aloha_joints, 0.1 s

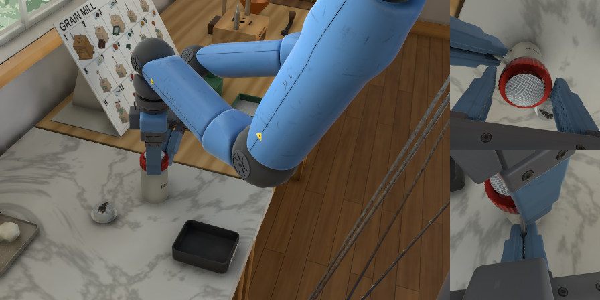R joints -10 30 42 45 -81 -107, 531 26 62, -20 68 -71, 96 28 0, 6. L joints -18 16 82 0 -98 59, 517 77 100, 0 0 -100, -65 76 0, 67. Torso joints 746. Base. Camera -93 748 783, 44 -68 -59, -81 -59 7
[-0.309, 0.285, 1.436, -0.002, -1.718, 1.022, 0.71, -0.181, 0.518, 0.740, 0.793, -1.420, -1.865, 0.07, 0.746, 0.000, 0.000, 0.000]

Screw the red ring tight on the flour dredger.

[-0.309, 0.285, 1.436, -0.002, -1.718, 1.020, 0.48, -0.180, 0.519, 0.738, 0.795, -1.420, -1.866, 0.00, 0.746, 0.000, 0.000, 0.000]
